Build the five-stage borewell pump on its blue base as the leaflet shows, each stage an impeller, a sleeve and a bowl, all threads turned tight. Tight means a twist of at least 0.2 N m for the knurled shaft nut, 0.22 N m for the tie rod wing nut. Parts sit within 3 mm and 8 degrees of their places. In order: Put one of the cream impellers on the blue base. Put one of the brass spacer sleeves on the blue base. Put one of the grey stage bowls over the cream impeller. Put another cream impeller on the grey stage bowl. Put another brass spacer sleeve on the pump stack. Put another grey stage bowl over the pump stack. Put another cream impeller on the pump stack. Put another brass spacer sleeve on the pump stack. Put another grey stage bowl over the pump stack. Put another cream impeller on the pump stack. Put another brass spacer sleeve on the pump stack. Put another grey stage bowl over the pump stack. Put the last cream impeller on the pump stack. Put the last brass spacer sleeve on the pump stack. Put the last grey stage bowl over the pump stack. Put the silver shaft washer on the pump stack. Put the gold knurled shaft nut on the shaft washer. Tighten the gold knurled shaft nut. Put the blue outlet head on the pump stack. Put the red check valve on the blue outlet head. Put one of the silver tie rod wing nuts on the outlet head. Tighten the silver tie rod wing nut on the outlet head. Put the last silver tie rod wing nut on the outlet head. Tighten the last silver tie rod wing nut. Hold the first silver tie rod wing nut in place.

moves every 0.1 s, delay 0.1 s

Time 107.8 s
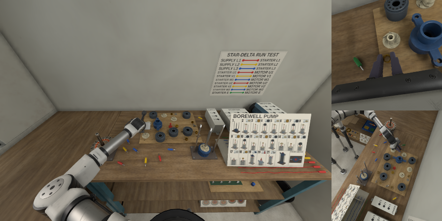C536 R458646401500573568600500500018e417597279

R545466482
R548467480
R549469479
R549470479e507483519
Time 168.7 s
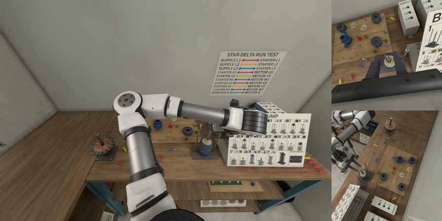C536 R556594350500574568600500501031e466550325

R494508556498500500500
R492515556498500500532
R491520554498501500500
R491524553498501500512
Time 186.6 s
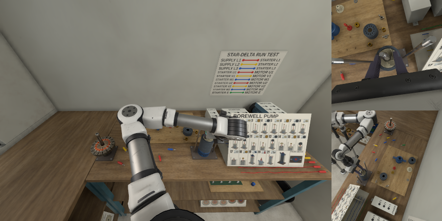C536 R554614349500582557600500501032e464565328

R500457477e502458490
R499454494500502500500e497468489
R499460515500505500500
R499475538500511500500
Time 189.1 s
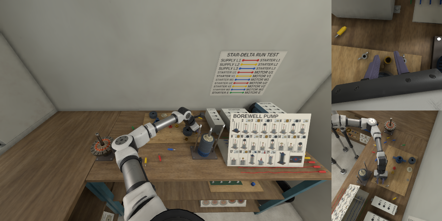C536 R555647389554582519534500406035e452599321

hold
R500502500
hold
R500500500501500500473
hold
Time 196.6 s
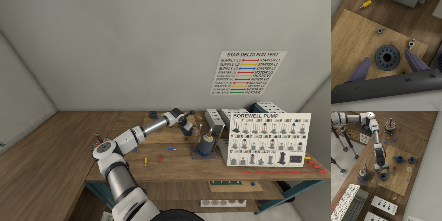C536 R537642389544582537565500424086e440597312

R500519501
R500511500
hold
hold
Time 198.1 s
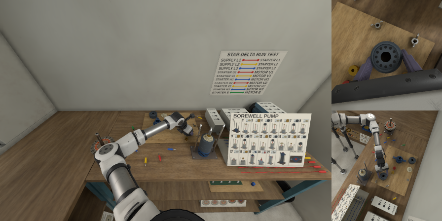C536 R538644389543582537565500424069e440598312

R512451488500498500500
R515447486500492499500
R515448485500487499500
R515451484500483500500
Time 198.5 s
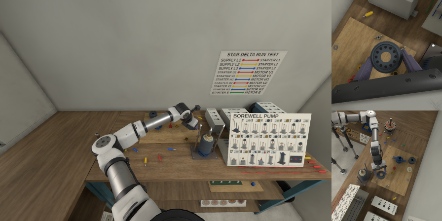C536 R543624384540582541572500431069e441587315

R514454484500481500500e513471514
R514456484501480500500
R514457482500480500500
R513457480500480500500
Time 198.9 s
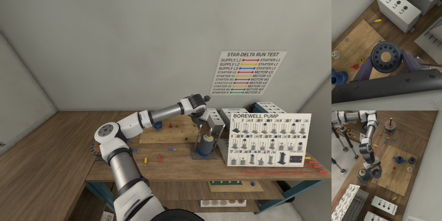C536 R548606377527582551588500452069e447575320

R513457478500480500500
R513459475500480500500
R513461472500481499500
R511467467500481499500
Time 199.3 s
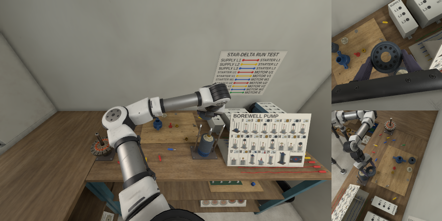C536 R552592369514582556597500475069e455564323

R509476463500482500500
R505497463500485501500
R500517467500490500500
R497530478500495500500
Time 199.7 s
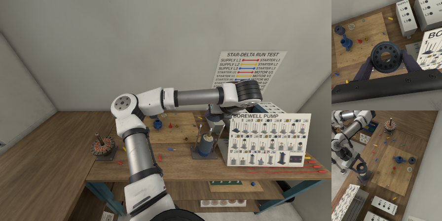C536 R555587353501582558600500498069e465553325

R497530489
R499519497
R500508499
hold
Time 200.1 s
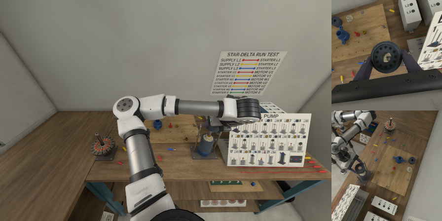C536 R554595350500582558600500500069e465555326

hold
hold
R499509501
R499519501
R499533501
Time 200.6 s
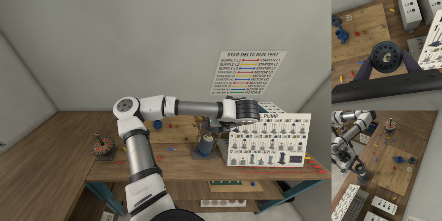C536 R554599350500582558600500500069e464557326

R500540501
R500539500
R501531499
R500521499
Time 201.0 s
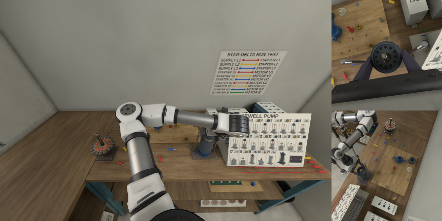C536 R554612350500582558600500500069e464562327

R500513500500500500510
R500506500500500500508
hold
hold
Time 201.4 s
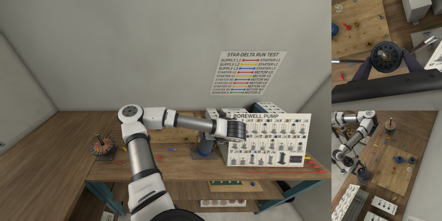C536 R554617350500582558600500500079e464565328

R500500500
hold
hold
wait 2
R500490492
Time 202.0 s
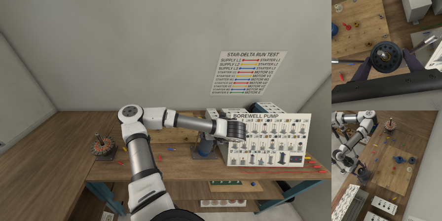C536 R554617350500582558600500500077e464565328

R499479482
R498465473e500467493
R494457472e497461489
R486455483e487469485
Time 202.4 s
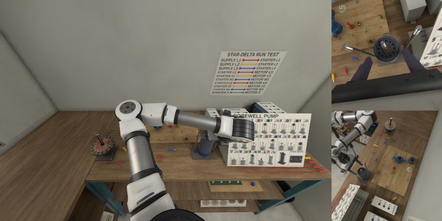C536 R553605341500581558600500500077e464555326

R478462500
R470476523
R467490539500501500500
R466502548500503500500
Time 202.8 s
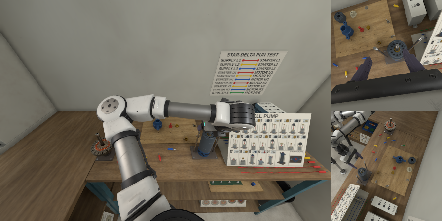C536 R544594345500582558600500500077e456552320

R467508550500505500486
R469512551500507500500
R470514551500508500471
R471516550500509500500
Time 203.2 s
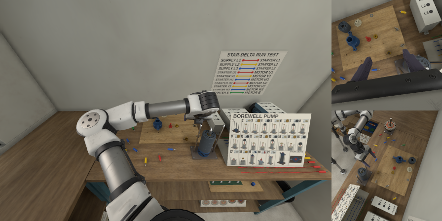C536 R532597365505582557600500492077e442560313

R471518550500509501464
R471519549501509500500
R472520549501509500500
R472521549500509500500
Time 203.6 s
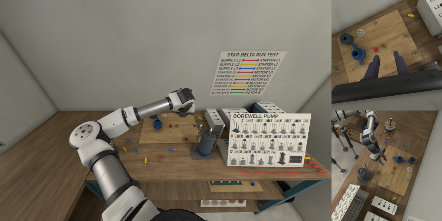C536 R520605385512582556598500480036e435569309

R473522549500510500500
R473524548500510500500
R474524547501509500500
R475525547501509500500
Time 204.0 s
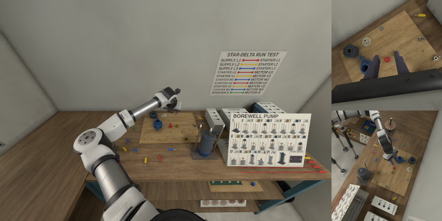C536 R509614405519582554594500467036e434577309

R475528546500509500500
R476530546500509500500
R479532545500509500500
R482536544501507500500
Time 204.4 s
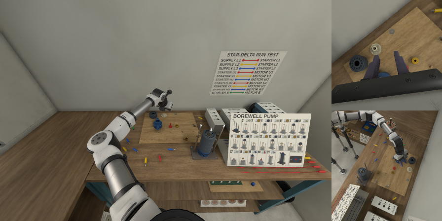C536 R499625423526582551590500455036e439584313

R486537541501505500500
R491535533501503500500
R496528524
R499516513
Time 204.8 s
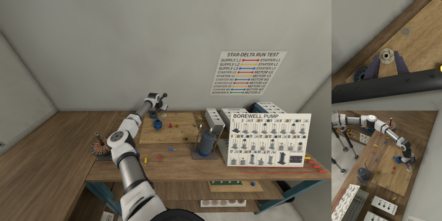C536 R493641439529582550586500450036e453593322

R501506505
R501500501500500501500
hold
hold
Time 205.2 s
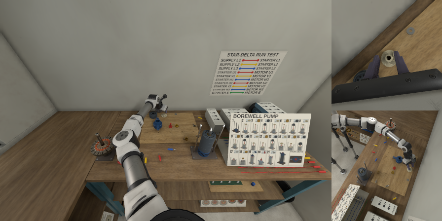C536 R494642440529582550586500449036e454593323

R502508501500501500500
R503515502
R503518502
R501514501
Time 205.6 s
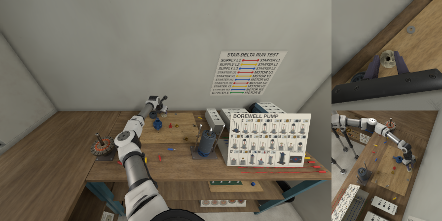C536 R495647441529582549586500449036e456595324

R500509500
hold
hold
R500499500500500500473
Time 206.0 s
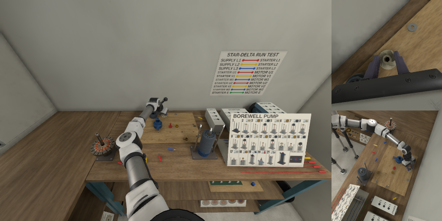C536 R495649441529582549586500449036e457596324

hold
hold
hold
hold
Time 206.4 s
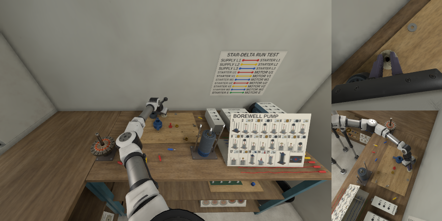C536 R495649441529582549586500449018e457596324

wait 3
R502490497
R505478493
R512468482
R520467471500499500500
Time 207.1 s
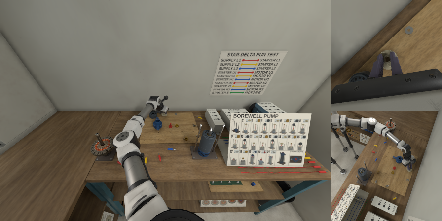C536 R497642438529582549586501449018e453593322

R525467463500497500500
R527469460499495499500
R528470459499492499500e481485487
R528471459499491500500e486484490
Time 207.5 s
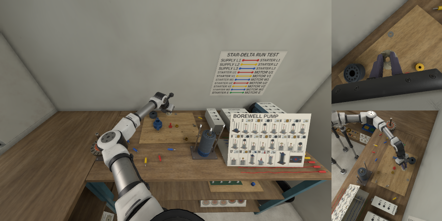C536 R506630425527582551588500453018e444588317

R529472459500490500500
R528473459500490500500
R529474458500490499500
R529474458499490500500
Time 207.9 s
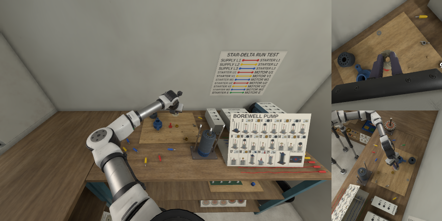C536 R516619408519582555594501466018e440581314

R529474458499490500500
R530475458500490500500
R530475457500490500500
R530476457500490500500
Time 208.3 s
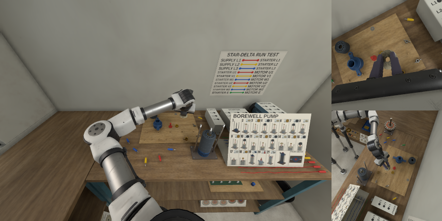C536 R528608391512581557598500479018e441573314

R530476457499490500500
R530477457499490500500
R531477456500491500500
R531479456500492499500
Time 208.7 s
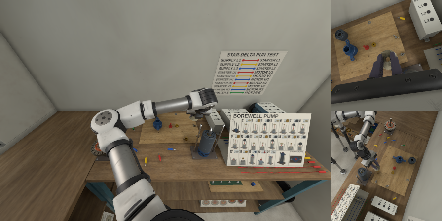C536 R539599373504582557600500493018e448564319

R532481456500494500500
R531485457499496500500
R525493465
R517501476
